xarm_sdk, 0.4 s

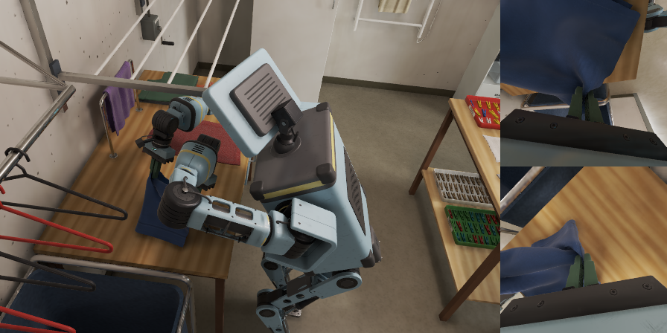R 580 -49 964, 20 34 -92, 87 -50 0, 4. L 414 50 963, 20 34 -92, -87 49 -1, 7. Base. Camera 167 936 1994, 5 -73 -69, -99 -12 6
right.set_servo_cartesian([580.5, -48.7, 963.6, 179.9, -23.0, 60.1])
right.set_gripper_position(32)
left.set_servo_cartesian([413.7, 49.9, 963.0, -179.2, 22.9, -118.7])
left.set_gripper_position(54)
base.move(0.0, 0.0, 0.0)

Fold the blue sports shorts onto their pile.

right.set_servo_cartesian([589.6, -50.0, 982.7, 179.8, -30.5, 50.3])
right.set_gripper_position(0)
left.set_servo_cartesian([440.1, 76.4, 981.7, -179.3, 30.6, -128.6])
left.set_gripper_position(0)
base.move(-0.1, 0.0, 0.0)
